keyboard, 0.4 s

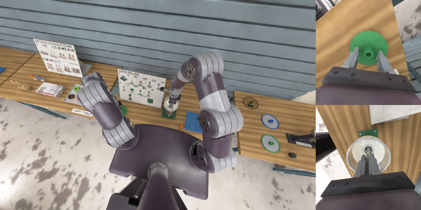R 107 709 370, 0 100 0, 22 0 97, 11. L -349 891 390, 1 100 0, -61 1 79, 54. Base. Camera 1686, 0 90 45, 100 0 0

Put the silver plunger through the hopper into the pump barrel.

R> x11 L> f8
